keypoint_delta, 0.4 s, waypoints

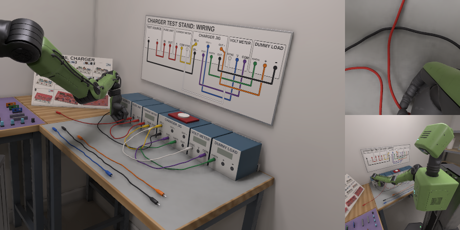R -173 502 1383, 76 49 -43, -40 87 29, 0, tips 17 36 107, 19 51 108, 7 44 65, -10 42 58. Base. Camera 536, 3 31 95, 99 -11 0

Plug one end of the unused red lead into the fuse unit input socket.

R502500503500500500500500500t500504498i501496498m500500500r500500500 B500500500
